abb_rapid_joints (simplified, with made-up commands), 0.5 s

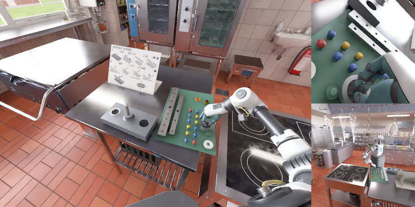R joints 6 60 74 -84 78 103, 399 -426 60, 0 0 -100, 52 86 0, 7, tips 15 36 124, 24 58 125, 6 58 125, -10 40 63, -21 39 57. Torso joints 435. Base. Head -17 44. Camera 70 -31 622, 69 -21 -69, -29 -96 0
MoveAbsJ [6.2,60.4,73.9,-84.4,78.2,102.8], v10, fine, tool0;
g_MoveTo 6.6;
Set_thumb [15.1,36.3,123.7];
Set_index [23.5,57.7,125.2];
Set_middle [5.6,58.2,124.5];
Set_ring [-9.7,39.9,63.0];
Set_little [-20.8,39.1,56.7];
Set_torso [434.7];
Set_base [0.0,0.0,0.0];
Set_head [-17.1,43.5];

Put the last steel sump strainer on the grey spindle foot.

MoveAbsJ [6.2,61.4,74.7,-83.6,78.4,103.7], v20, fine, tool0;
g_MoveTo 0.0;
Set_thumb [16.2,48.5,119.6];
Set_index [22.4,50.1,122.7];
Set_middle [6.0,51.8,121.9];
Set_ring [-9.5,40.2,57.7];
Set_little [-20.6,39.1,52.7];
